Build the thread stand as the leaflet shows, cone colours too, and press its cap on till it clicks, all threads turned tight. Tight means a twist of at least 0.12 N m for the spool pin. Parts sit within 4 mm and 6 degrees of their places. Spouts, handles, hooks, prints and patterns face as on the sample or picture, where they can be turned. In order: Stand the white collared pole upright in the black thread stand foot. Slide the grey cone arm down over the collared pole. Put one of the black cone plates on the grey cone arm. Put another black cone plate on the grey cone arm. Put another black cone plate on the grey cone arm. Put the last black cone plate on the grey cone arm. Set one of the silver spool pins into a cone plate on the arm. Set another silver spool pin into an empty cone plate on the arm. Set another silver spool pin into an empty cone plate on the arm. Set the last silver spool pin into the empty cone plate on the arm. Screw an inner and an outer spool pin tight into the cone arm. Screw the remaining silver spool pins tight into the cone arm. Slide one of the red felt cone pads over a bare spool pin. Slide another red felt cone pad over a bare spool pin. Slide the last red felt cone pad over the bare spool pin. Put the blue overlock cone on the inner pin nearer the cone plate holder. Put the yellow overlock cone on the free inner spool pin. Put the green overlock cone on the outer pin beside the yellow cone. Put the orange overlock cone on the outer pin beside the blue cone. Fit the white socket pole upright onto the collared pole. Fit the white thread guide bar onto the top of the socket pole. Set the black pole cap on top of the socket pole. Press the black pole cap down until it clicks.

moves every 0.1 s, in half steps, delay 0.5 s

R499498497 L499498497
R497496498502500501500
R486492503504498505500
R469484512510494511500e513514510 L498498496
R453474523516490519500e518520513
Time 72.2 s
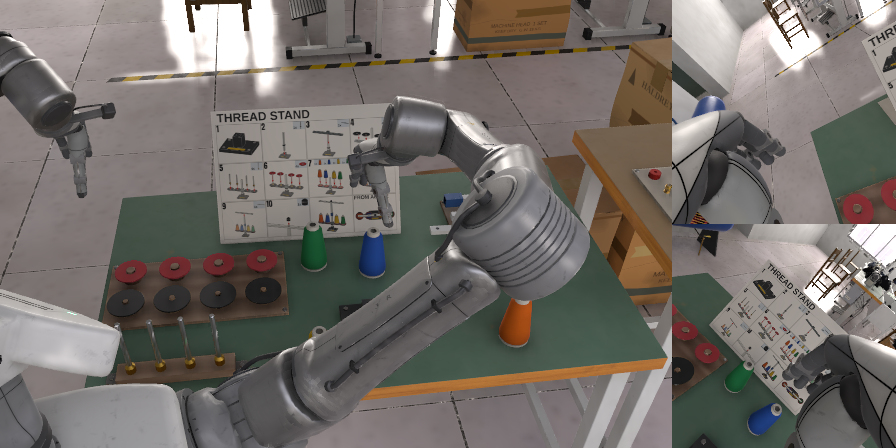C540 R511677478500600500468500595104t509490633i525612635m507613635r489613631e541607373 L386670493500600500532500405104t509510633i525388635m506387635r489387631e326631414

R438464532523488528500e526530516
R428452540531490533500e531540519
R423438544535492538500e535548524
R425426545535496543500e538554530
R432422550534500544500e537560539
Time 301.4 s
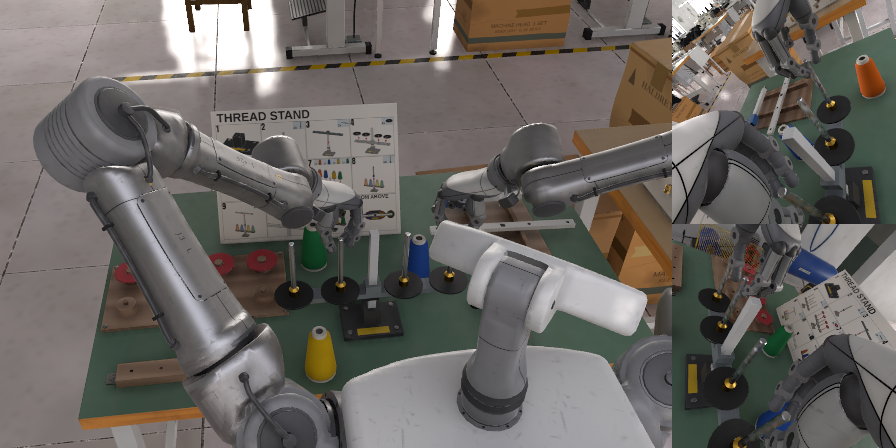C540 R551701484501600500414500551017t516534634i526567635m507567635r489543571e648620436 L498701479499600500425499433017t516466634i526432635m507433635r489457571e433598408

R506500499497398501500 L507496497503398499500
R501498498497390501500 L506498499502392501500e594464549
R498498499498388499500 L503498499502392501500e620454549
R498500499497388498500 L501498498502390501500
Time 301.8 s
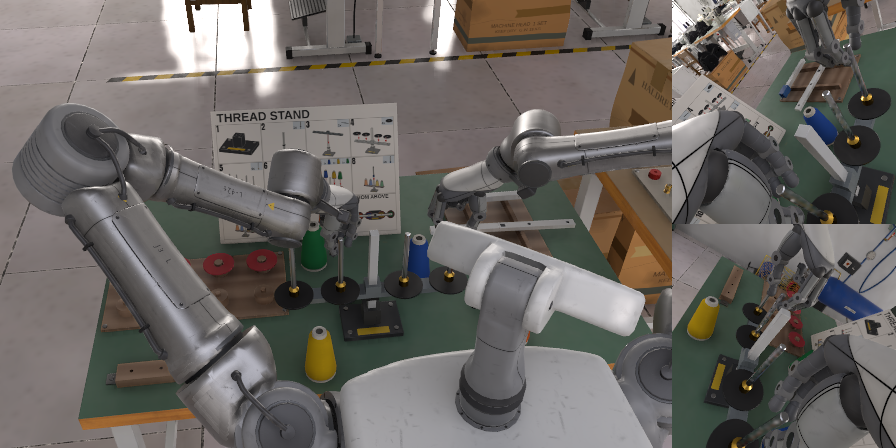C540 R550701485501600501401501510017t516534634i526567635m507567635r489543571e650631441 L497701478499600500460499408017t516466634i526432635m507433635r489457571e420611410

R497500498498390496500e400530556 L502498497501390503500e628472539
R496500500499390497500e396508544 L502500497499390502500
R497498501500404496500 L504498498499404502500
R498496499500444496500 L502498497499444502500
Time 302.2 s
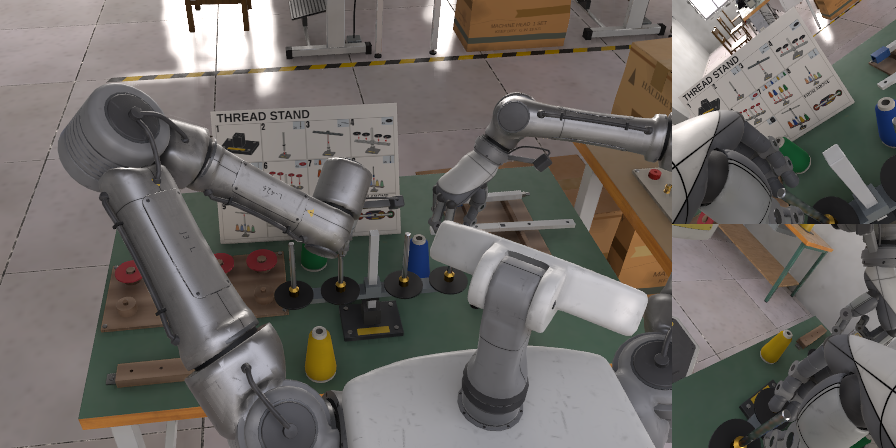C540 R551701485500600501422501437017t516534634i526567635m507567635r489543571e640645454 L498701478500600500536500407017t516466634i526432635m507433635r489457571e438605419

hold
R499498497
L500498496
R501500498501500498500
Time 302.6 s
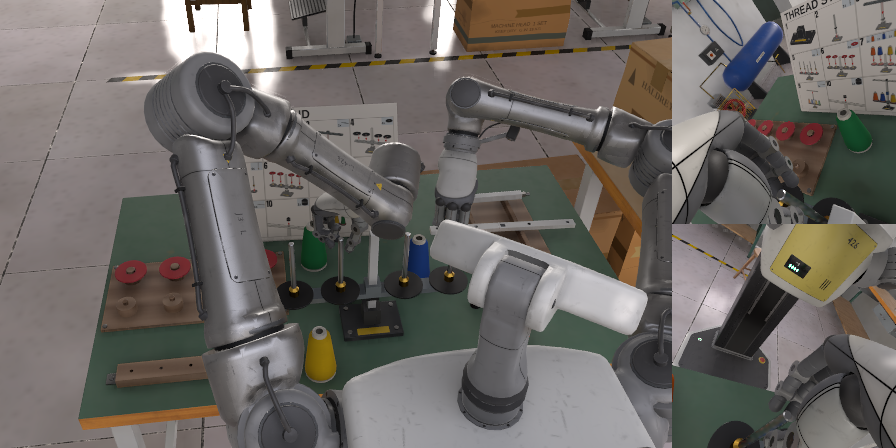C540 R551701486499600500489500401017t516534634i526567635m507567635r489543571e621648463 L499701478500600501591500459017t516466634i526432635m507433635r489457571e460601426

hold
L498500499500498500500
hold
hold
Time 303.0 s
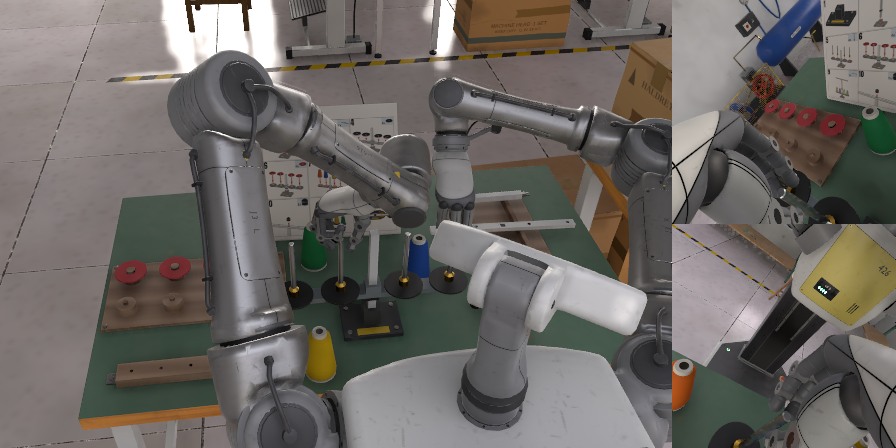C540 R551701485500600500497500400017t516534634i526567635m507567635r489543571e618649464 L499701478499600501594501466017t516466634i526432635m507433635r489457571e463601427

R497498498500502500500t500501500i500499500m500499500 L498498499498504499500t500499500
R495498497500506500500t501505500i500496500m500496500 L497498501498506499500t501496500i500503500m500504500
R498498496500508500500t501506500i500495500m500495500 L497498501501506498500t501495500i500504500
R499498497502506501500t501505500i500495500m500495500 L498498499501508498500t501495500i500504500m500505500
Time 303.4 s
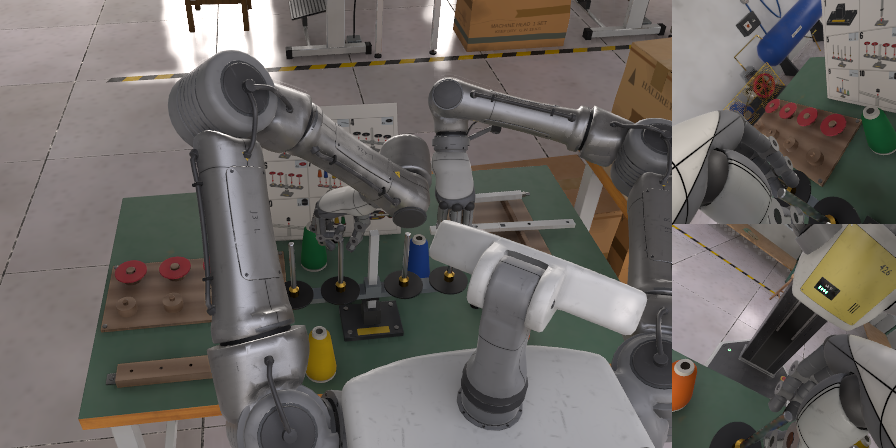C540 R551701486500600500497500400017t516534634i526567635m507567635r489543571e619649464 L499701478499600500594501467017t516466634i526432635m507433635r489457571e463601427

R499498497502506501500t501505500i500495500m500495500 L499498497500508500500t501496500i500505500m500505500
R499498497500506500500t501504500i500494500m500495500 L499498497500506500500t501496500i500505500m500505500
R499498497500508500500t501505500i500494500m500494500 L499498497500506500500t500501500i500505500m500505500
R499498497500508500500t500503499i499499499m500498499 L498498499500508500500i500505500m500500499
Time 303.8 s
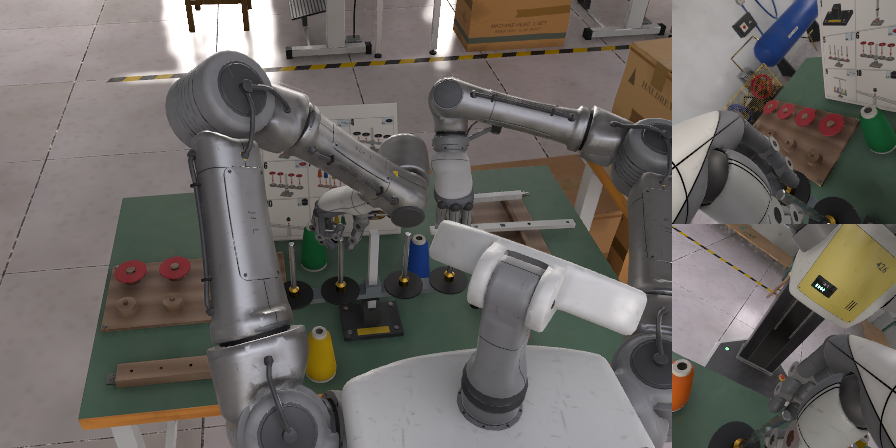C540 R550701485500600500494500400010t516538634i526564636m507564635r489543571e619649464 L498701479500600500593500464011t516463634i526435635m507436635r489457571e461601427

R499498497500508500500t501507497i499498498m499497498r500500499 L499500497500508500500t500498499i500502500m500501499
R499498497500516500500t501511495i498496497m499496496r500500497e507496497 L499500497500516500500t501493498i499501499m500503499r500500499
R502498497500554500500t501508497i499496499m500497498 L499498497500554500500t501493498r500500497e455502486
R502498497502594501500t500507498i499496499r500500497 L498498496501594498500t501493499i499502499m500504499
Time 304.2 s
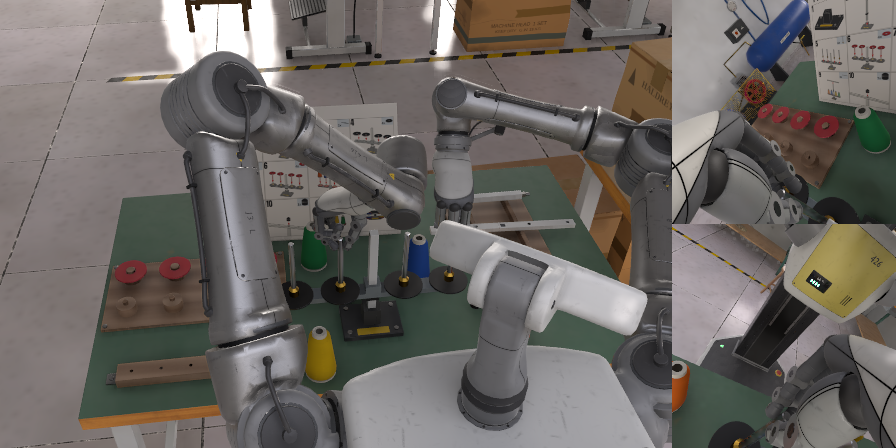C540 R550701485500600500489500401001t517541635i526558636m507559636r489543571e620649463 L498701479500600500591500459004t517460635i526441635m507440636r489457571e460601426

R502498497502614501500t500507498m500498499r500500497e593476452 L497498493501614498500t500493498i499503499m499504498r500500497e377526467
R500498496502620501500t501508498i498495498m500497499r500500497 L496498495499620497500t500492498i499504499m499504498r500500497
R500498496502620501500t501509497r500500497e584456437 L496500495499620497500t500492497i499505498m499505497r500500497e374548457
R500498496501616503500t501510497i498494498m500496499r500501497 L495500497501616498500t501490497r500500497
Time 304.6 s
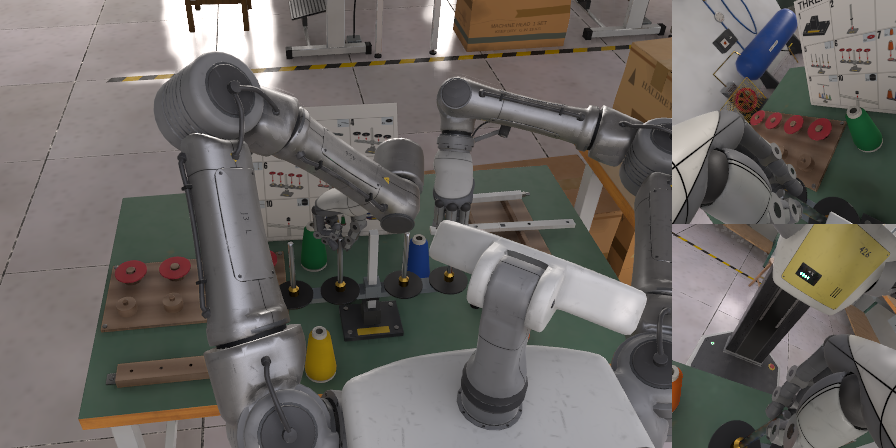C540 R550701485501600500469500405000t517544634i526559635m506558634r489543568e625647462 L498701479499600499581500441002t517459634i525442635m507441635r489457570e456601425

R500498496502600504500t501511496r500501497e542444444 L495500497501602498500t501490497r500499497
R500498496502586504500t501510496 L496498500499586497500t501490497r500499497
R499498497502578504500t501510496r500501498e504438463 L497500501499576497500t501491497r500499497e502480478
R498498496502562501500t501510497 L497500501499562497500
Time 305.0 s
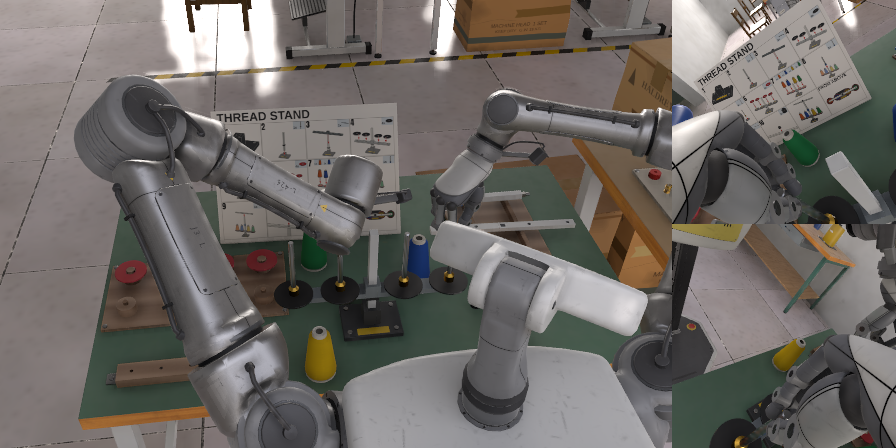C540 R551701485502600500407502462000t517543634i526559635m507557634r489543565e644640450 L498701478499600499508499400000t517458634i525442635m506442635r489456566e430608416

R499498494502546501500 L497498501501548498500
R500500496502540501500t501511497m500497498r500502499e499490494 L498498503501540498500t500491497r500499499e530476505
R499500497502540501500e494490499 L501498503500538500500
R498498496502538501500 L501500498500538500500
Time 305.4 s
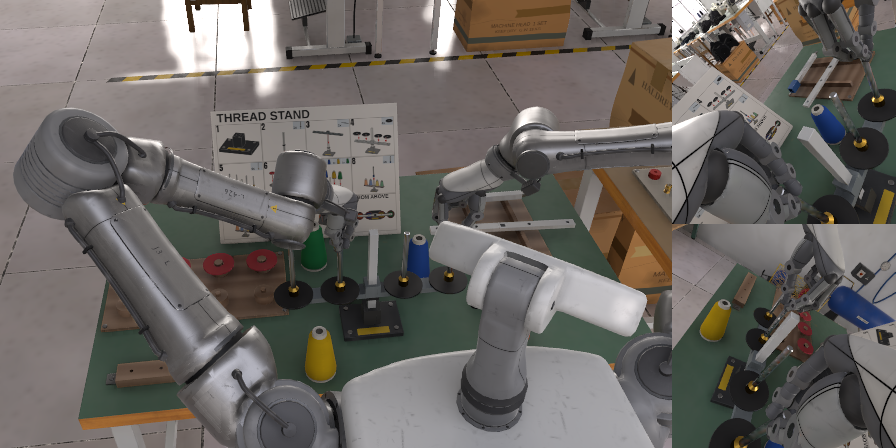C540 R551701485501600500404501529000t517543634i526559636m507557635r489545562e650627439 L497701478499600499443499418000t517456634i525442635m506442635r489455562e421609409

R495498497502540501500 L498498496500540500500
R497498498500558500500 L498498499499558502500
R498498496500580500500e464496527 L500498500499580502500e469602554
R497498498500596500500 L500498500498598499500
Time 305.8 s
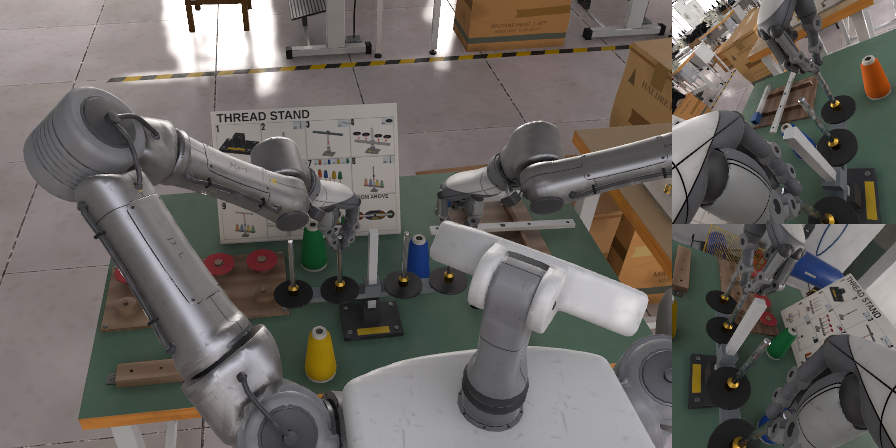C540 R551701484500600500419500558000t517544634i526559636m507557635r489547560e649623437 L497701479500600500420500440000t517456634i525443635m506442635r489454561e424606409

R495498497500608500500e408468542 L501498498498610499500
R495498497501614498500 L501498498498616499500
R497498498501616498500e369456537 L501498498497618501500e571558586
R497498498501620498500 L503498499499620502500
